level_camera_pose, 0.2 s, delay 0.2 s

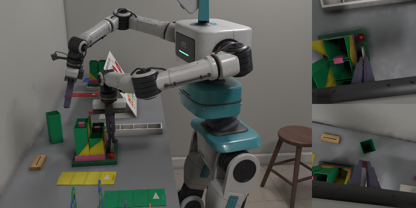R -392 540 1536, -25 97 -2, -8 0 100, 13. L -194 652 1410, 0 100 0, 100 0 8, 2. Base. Camera 719, -1 34 94, 100 2 0
R402635634475597498492500600013 L452663602500600500600500508002 B500500500

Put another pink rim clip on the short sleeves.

R402635634475597498492500600011 L452664602500600500600500508000
